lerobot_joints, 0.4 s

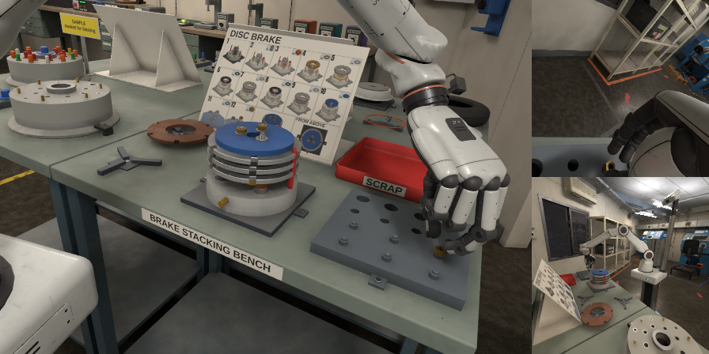R joints 41 44 78 -67 85 91, 443 -534 943, -6 -2 -100, -75 -66 5, 19, tips 21 46 177, 34 87 178, 9 87 178, -14 57 94, -30 55 85. Torso joints 562. Base. Camera -93 -377 1264, 86 22 -46, 28 -96 7
{"j1.pos": 41.3, "j2.pos": 43.7, "j3.pos": 78.2, "j4.pos": -66.7, "j5.pos": 84.5, "j6.pos": 91.1, "grip.pos": 14, "thumb_x.pos": 21.0, "thumb_y.pos": 46.4, "thumb_z.pos": 177.0, "index_x.pos": 33.7, "index_y.pos": 86.9, "index_z.pos": 178.3, "middle_x.pos": 8.9, "middle_y.pos": 87.2, "middle_z.pos": 178.4, "ring_x.pos": -14.1, "ring_y.pos": 56.8, "ring_z.pos": 94.2, "little_x.pos": -30.2, "little_y.pos": 55.2, "little_z.pos": 84.6, "t1.pos": 562.4, "forward.pos": 0.0, "left.pos": 0.0, "turn_left.pos": 0.0}

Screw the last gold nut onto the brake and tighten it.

{"j1.pos": 41.2, "j2.pos": 43.6, "j3.pos": 78.9, "j4.pos": -67.0, "j5.pos": 83.4, "j6.pos": 92.5, "grip.pos": 14, "thumb_x.pos": 20.7, "thumb_y.pos": 45.7, "thumb_z.pos": 177.0, "index_x.pos": 33.9, "index_y.pos": 87.7, "index_z.pos": 177.8, "middle_x.pos": 8.8, "middle_y.pos": 86.6, "middle_z.pos": 178.3, "ring_x.pos": -14.2, "ring_y.pos": 56.7, "ring_z.pos": 94.1, "little_x.pos": -29.8, "little_y.pos": 55.2, "little_z.pos": 84.7, "t1.pos": 562.3, "forward.pos": 0.1, "left.pos": 0.1, "turn_left.pos": 0.0}
